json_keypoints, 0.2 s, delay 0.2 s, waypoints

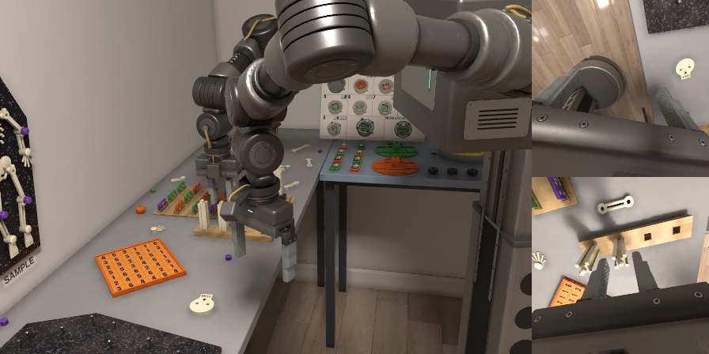R 568 -205 106, 0 0 -100, -96 30 0, 34. L 471 261 190, 0 0 -100, 67 -74 0, 110. Base. Camera 477 1040 655, -2 -93 -37, -100 4 -5
{"right": {"points": [568.2, -205.7, 225.6, 594.3, -213.4, 105.6, 542.3, -197.3, 105.6]}, "left": {"points": [471.2, 262.0, 309.5, 515.0, 213.5, 189.7, 427.3, 309.5, 189.3]}, "base": [0.0, 0.0, 0.000]}

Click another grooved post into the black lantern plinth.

{"right": {"points": [568.3, -206.7, 195.7, 594.6, -214.1, 75.7, 542.8, -197.6, 75.6]}, "left": {"points": [471.4, 262.0, 308.9, 515.2, 213.5, 189.1, 427.5, 309.5, 188.7]}, "base": [0.2, 0.0, 0.000]}
